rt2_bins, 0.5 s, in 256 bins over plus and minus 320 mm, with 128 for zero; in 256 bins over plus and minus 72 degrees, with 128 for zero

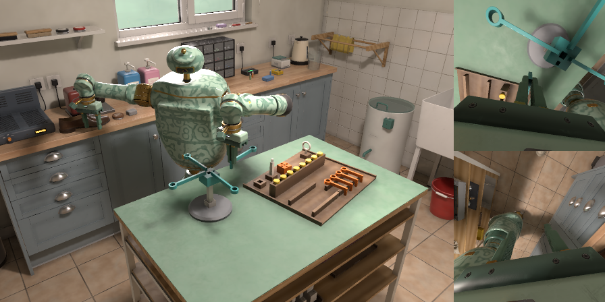R 336 -392 185, -2 0 -100, 1 -100 0, 60. L 521 353 223, 0 1 -100, -37 -93 -1, 7. Base. Camera 1688 721 904, -84 -28 -47, -31 95 -1

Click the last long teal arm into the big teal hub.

0 128 128 128 128 128 128 116 131 104 128 128 128 107 255 128 128 128
